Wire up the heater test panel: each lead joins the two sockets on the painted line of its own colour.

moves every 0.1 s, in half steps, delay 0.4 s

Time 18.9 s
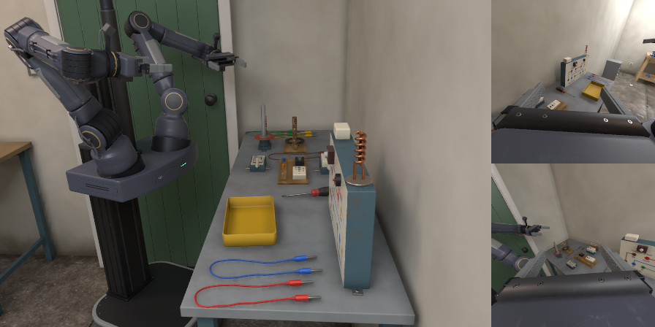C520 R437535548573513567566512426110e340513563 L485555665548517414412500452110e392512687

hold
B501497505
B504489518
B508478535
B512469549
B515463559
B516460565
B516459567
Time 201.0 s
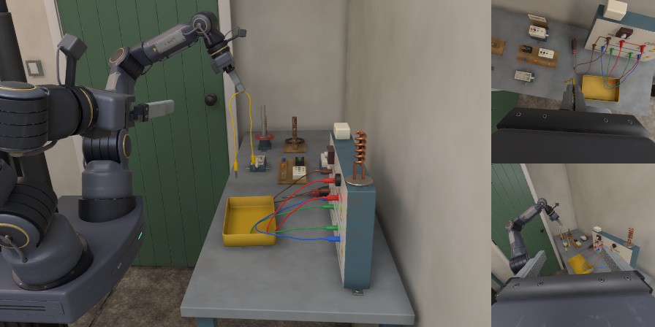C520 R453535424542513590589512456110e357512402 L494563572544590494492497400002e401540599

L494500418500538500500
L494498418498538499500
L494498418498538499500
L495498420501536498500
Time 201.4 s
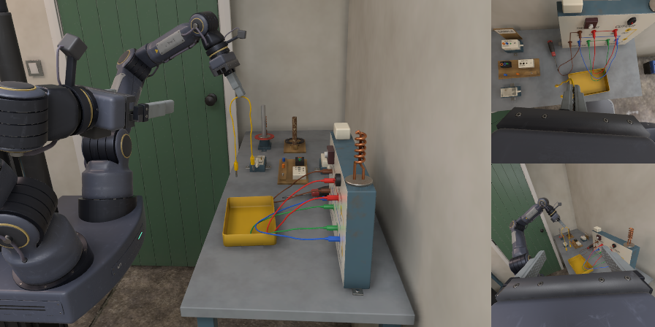C520 R453535424542513590589512456110e357512402 L494562554542589483465498406002e407541599

L494498418501536498500
L492498417499536497500
L493498420499538497500
L495498422499538497500
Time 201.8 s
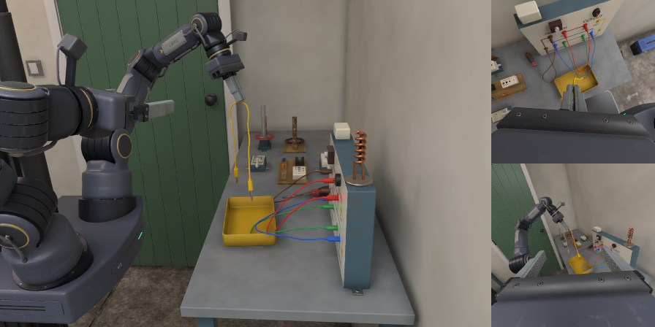C520 R453535424542513590589512456110e357512402 L493562536535589471440498420002e417542598

L495498420498538499500
L497500421500536500500
L500500424501536498500
L504500427499534497500
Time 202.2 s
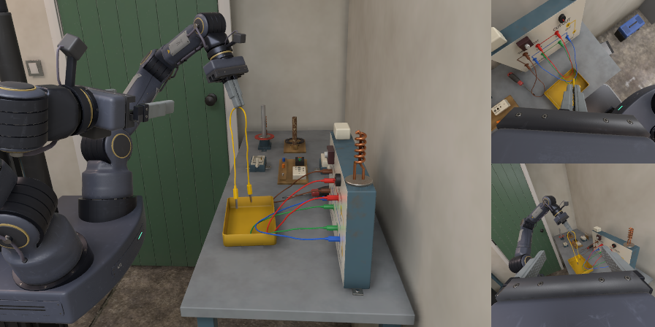C520 R453535424542513590589512456110e357512402 L492562519527589462420499440002e428542593

L509500431499526497500
L514500429498516499500
L524500430496506499500
L532504431
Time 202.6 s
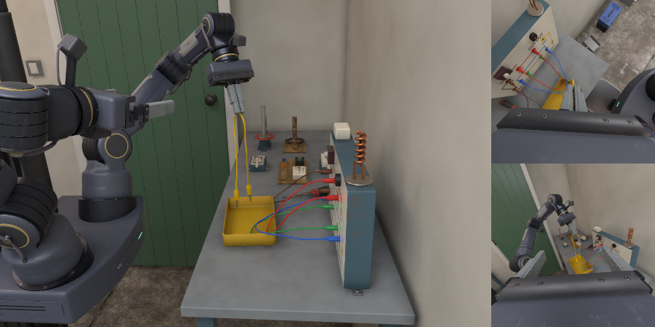C520 R453535424542513590589512456110e357512402 L493563502517588456407499463002e442543585

L542504432
L550504433497498497500
L560508436
L567510440496500499500
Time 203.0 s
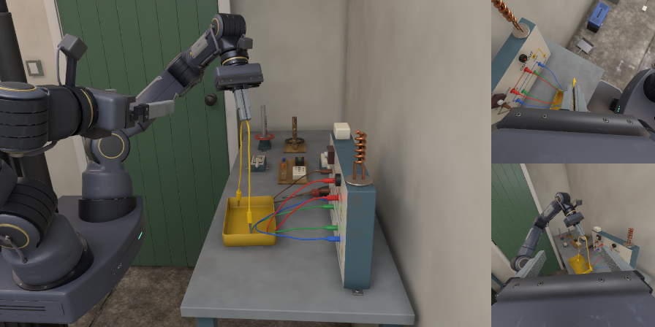C520 R453535424542513590589512456110e357512402 L498564486513588454404499471002e453543574

L568514443
L565518450
L560524459
L553528467
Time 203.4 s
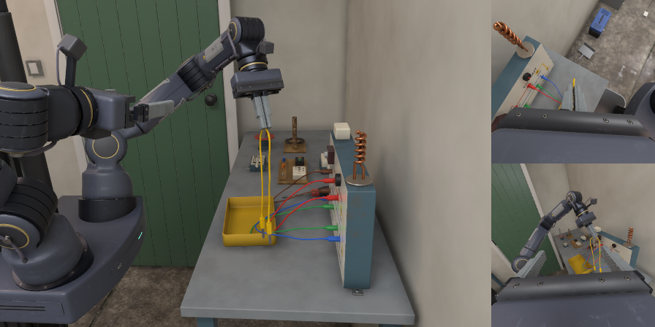C520 R453535424542513590589512456110e357512402 L511566472514587453404499471002e463545559

L547530474
L539530479
L530526487
L520518492
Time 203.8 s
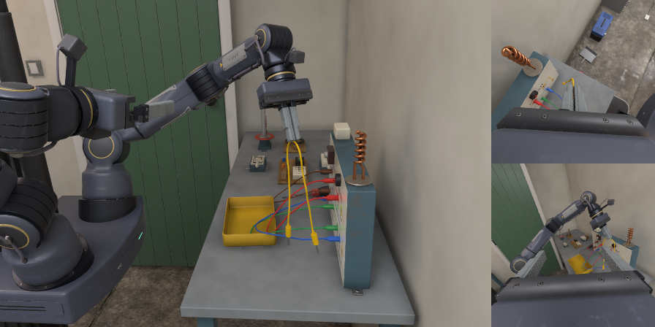C520 R453535424542513590589512456110e357513402 L525571462514587452404499471002e470550546

L507508498
hold
L497498501
hold
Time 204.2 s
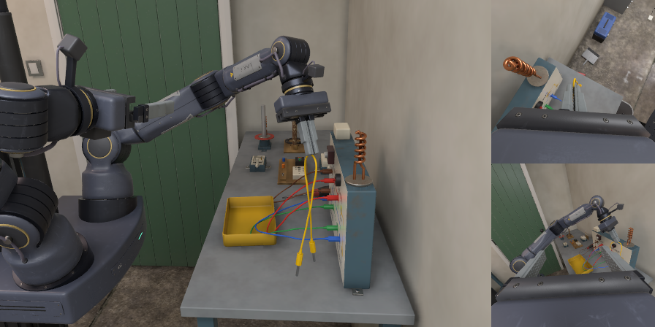C520 R453535424542513590589512456110e357513402 L532577458514587452404499470002e473554539

hold
hold
hold
hold
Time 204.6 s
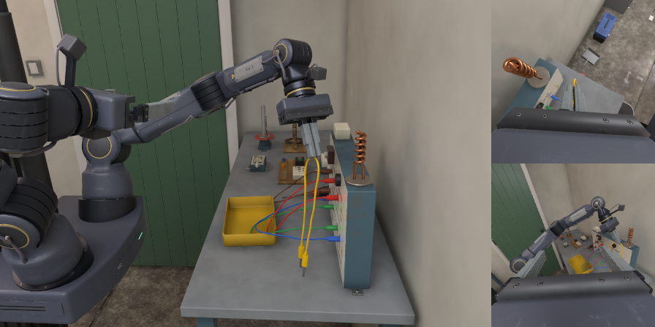C520 R453535424542513590589512456110e357513402 L532577458515587452405500470002e473554539

hold
hold
hold
hold
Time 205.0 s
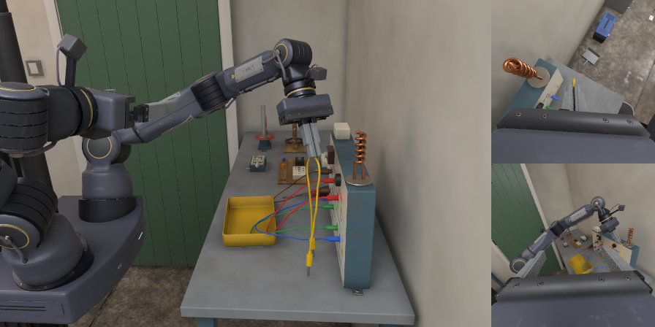C520 R453535424542513590589512456110e357513402 L532577458514587452405500470002e473554539

hold
hold
hold
hold
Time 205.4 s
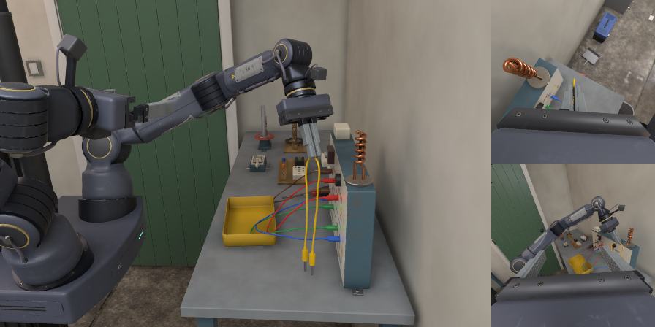C520 R453535424542513590589512456110e357513402 L532577458514587452405500470002e473554539

hold
hold
hold
hold
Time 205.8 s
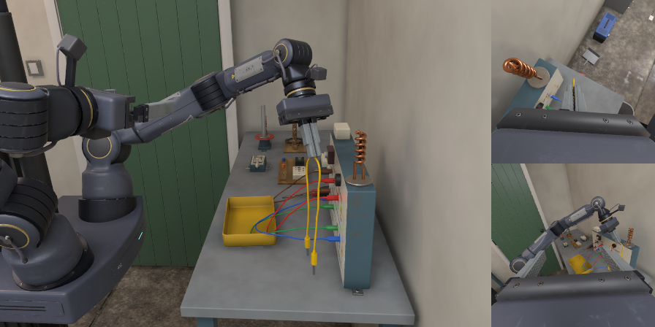C520 R453535424542513590589512456110e357513402 L532577458514587452405500470002e473554539

hold
hold
hold
hold
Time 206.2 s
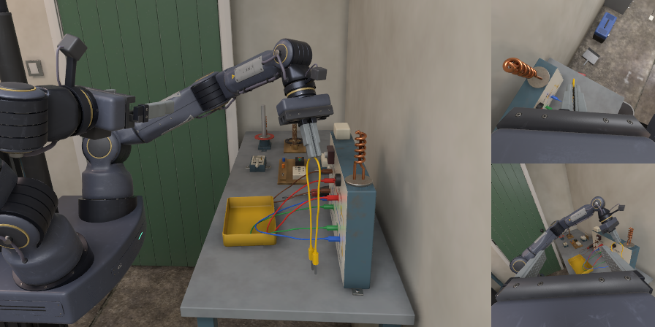C520 R453535424542513590589512456110e357513402 L532577458514587452405500470002e473554539

hold
hold
hold
hold
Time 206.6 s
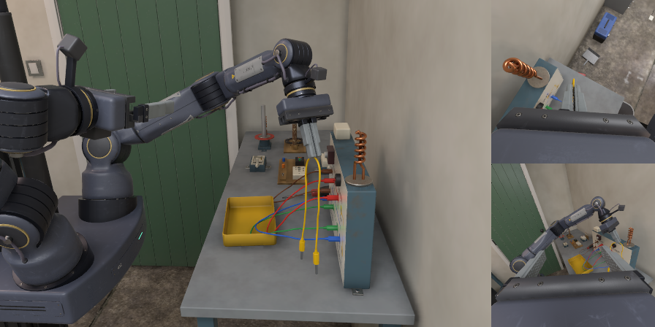C520 R453535424542513590589512456110e357513402 L532577458514587452405500470002e473554539

hold
hold
hold
hold
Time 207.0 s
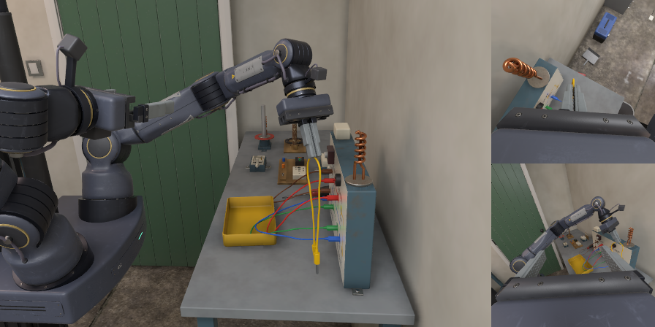C520 R453535424542513590589512456110e357513402 L532577458514587452405500470002e473554539

hold
hold
hold
hold
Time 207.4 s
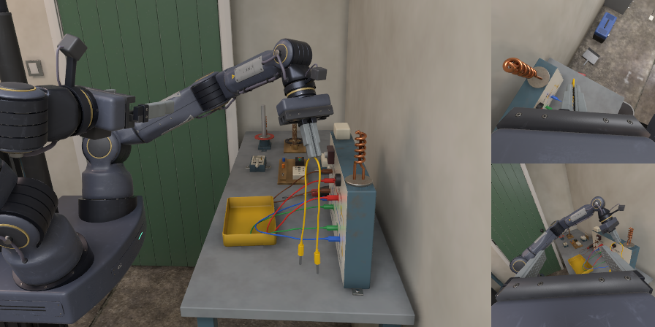C520 R453535424542513590589512456110e357513402 L532577458514587452405500470002e473554539

hold
hold
hold
hold
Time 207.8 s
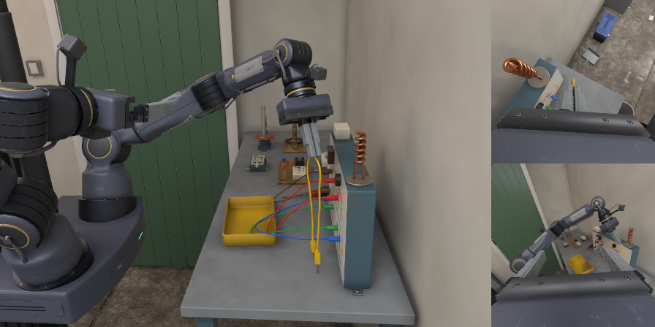C520 R453535424542513590589512456110e357513402 L532577458514587452405500470002e473554539

hold
hold
hold
hold
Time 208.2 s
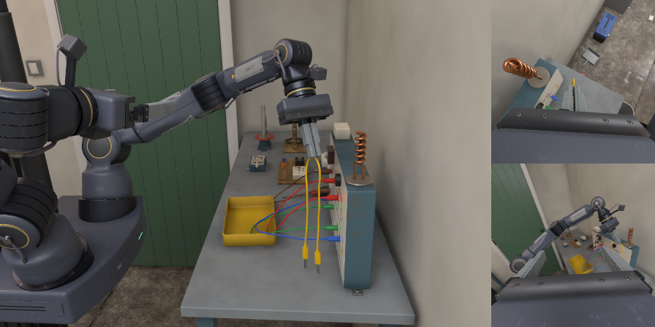C520 R453535424542513590589512456110e357513402 L532577458514587452405500470002e473554539

hold
hold
hold
hold
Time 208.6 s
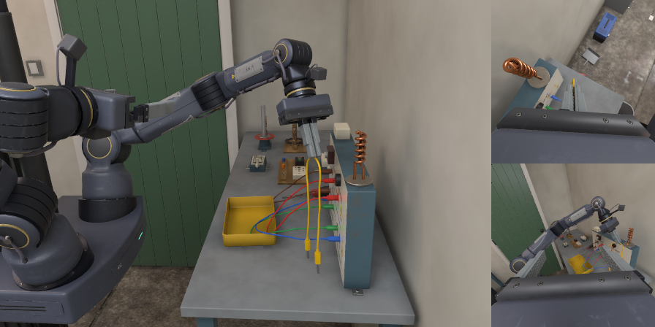C520 R453535424542513590589512456110e357513402 L532577458514587452405500470002e473554539

L497520501
L495542503
L488556504
L475558506
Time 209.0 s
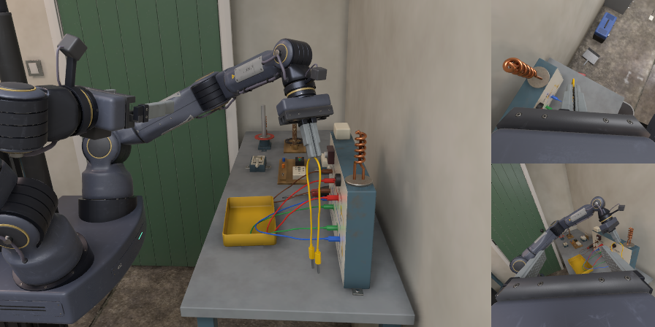C520 R453535424542513590589512456110e357513402 L532577458514587452405500470002e473554539

L455558508
L435560510
L420560511e488516559
L414558511e486512554
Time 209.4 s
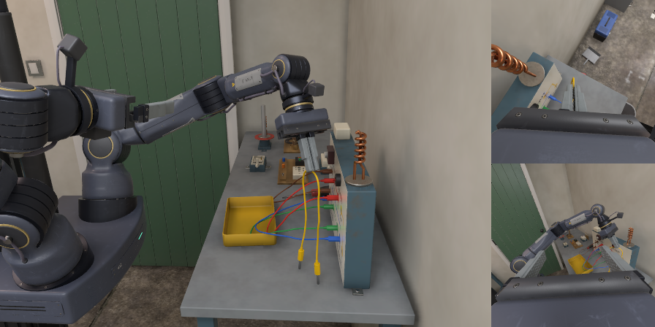C520 R453535424542513590589512456110e357513402 L530588459515587452405500470002e474558546

L412562510e485510550
L411566512e485508544
L416568512504500501500e487504532
L418570512506500502500e491504520
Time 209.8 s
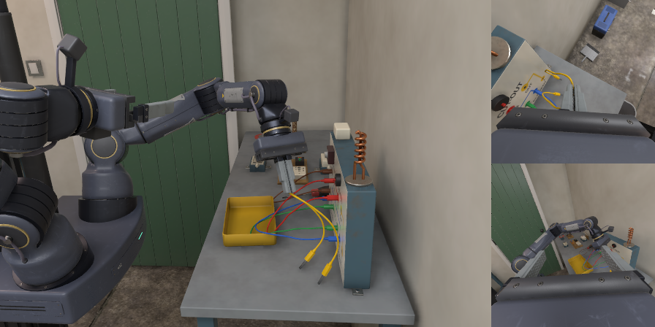C520 R453535424542513590589512456110e357513402 L514602460515586452405500470002e471561558

L420572513508500503500e496504511
L422572512508500503500
L420578511508502503500
L425576510506502502500
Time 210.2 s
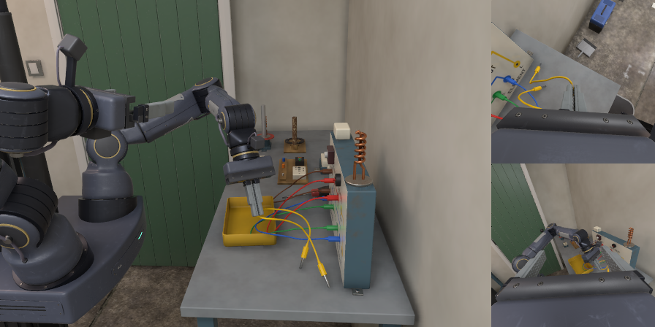C520 R453535424542513590589512456110e357513402 L496617463515588454405500470002e468562566

L428572512506500502500e510518489
L431570510506500502500e514526484
L442566508e516530484
L458556507e513532486
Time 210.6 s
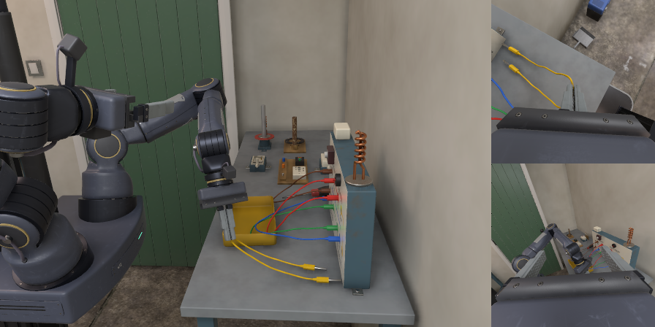C520 R453535424542513590589512456110e357512402 L479634465513590459405500470002e468563565

L466548506e511532491
L473538504500500500528e509530492
L487520502
L495504503
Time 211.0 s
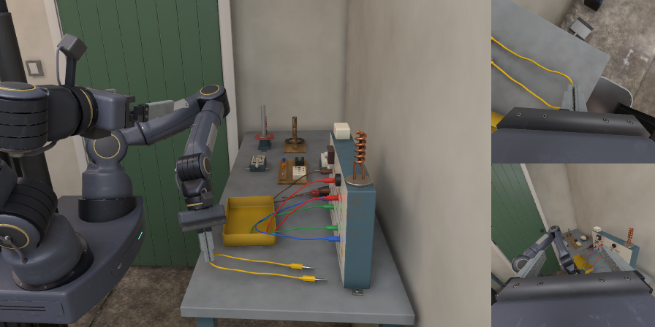C520 R453535424542513590589512456110e357512402 L467648467512591461405500470002e472569563

hold
hold
hold
hold
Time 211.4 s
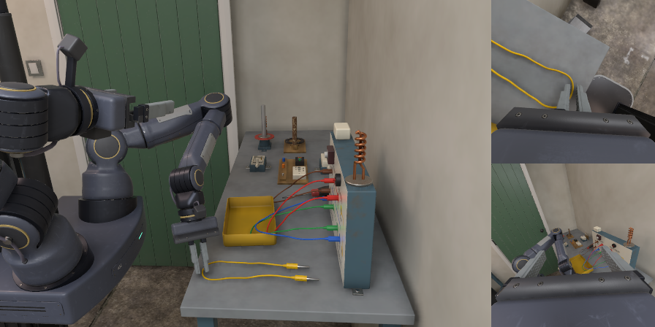C520 R453535424542513590589512456110e357513402 L464654467512591461405500470026e473573562

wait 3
L499500502
hold
L499500502
hold
hold
L497478501
L500454500
L511436498500496500500e486454504
L523432495500492500500e485456506
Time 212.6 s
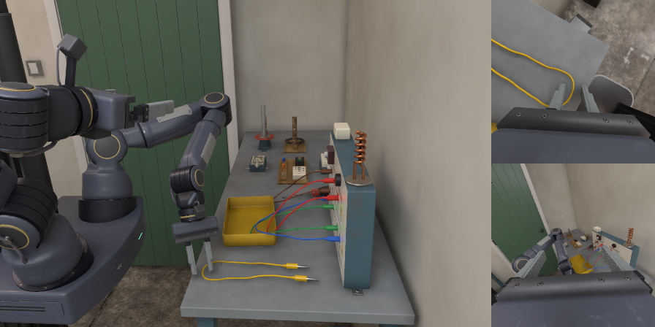C520 R453535424542513590589512456110e357513402 L464654467512591461405500470030e473573562

L536448493497482497500e489468501
L547472491496472494500e497484495
L559486488494466494500e504496487
L563492488494466494500e508502484
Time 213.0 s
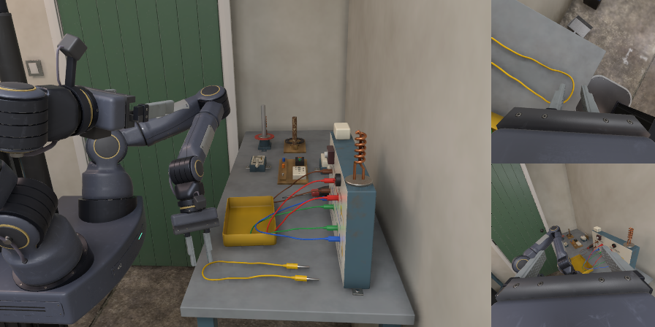C520 R453535424542513590589512456110e357512402 L466643467513591461405500468030e470564563

L563494490494466494500e508506482
L563494490494466492500e510506478
L565494488494466492500e511506474
L565494488494466494500e512508472
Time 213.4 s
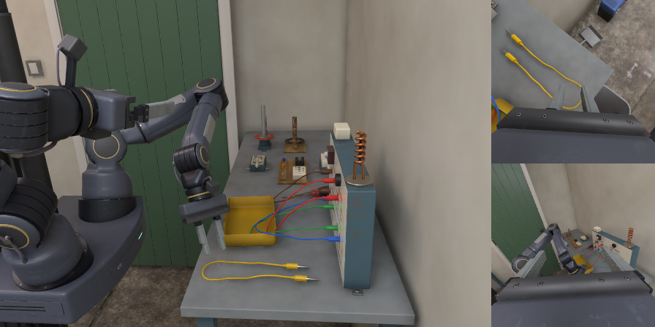C520 R453535424542513590589512456110e357512402 L477638465524589462414502449030e470562561

L563494490496466494500e513510475
L562494491496466494500
L564492492494466492500
L565492490494466492500
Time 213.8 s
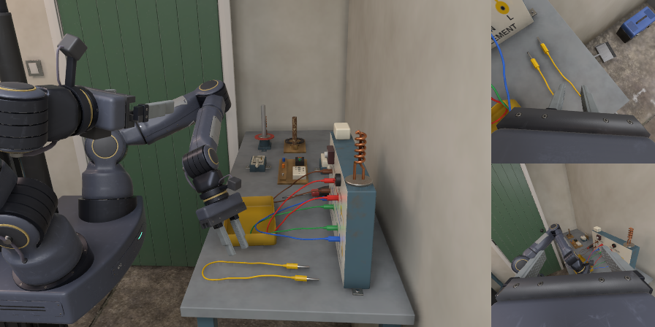C520 R453535424542513590589512456110e357513402 L492637462538586467430503429030e473564556

L563494490494466494500
L560494491494466494500
L558494492496468494500
L549494493496474494500e508514469
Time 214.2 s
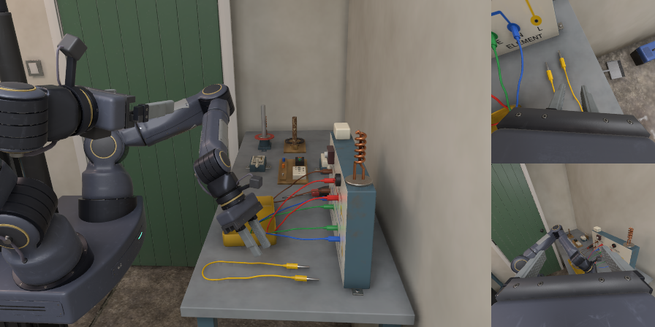C520 R453535424542513590589512456110e357512402 L506636460550583475451503413030e475565549

L535494497497480495500e506514475
L522496499497486497500
L509498499499494497500
L502498501
